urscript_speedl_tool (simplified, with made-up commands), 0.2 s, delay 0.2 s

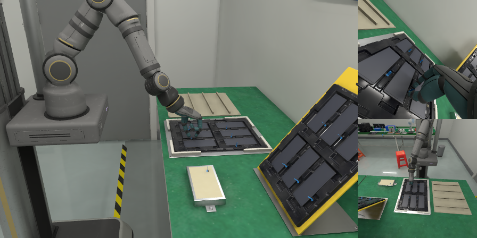R 52 475 911, 5 100 0, 100 -5 -3, 5, tips 13 27 105, 13 52 106, 5 37 62. Base. Camera 497, 0 42 91, 100 -1 0

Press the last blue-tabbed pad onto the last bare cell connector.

speedl(in_tool([-0.007, 0.007, -0.051, 0.00, 0.00, 0.00]), a=5)
rq_move(238)
set_thumb([0.000, 0.000, 0.000])
set_index([0.000, 0.000, 0.000])
set_middle([0.000, 0.000, 0.000])
set_base([0.000, 0.000, 0.00])
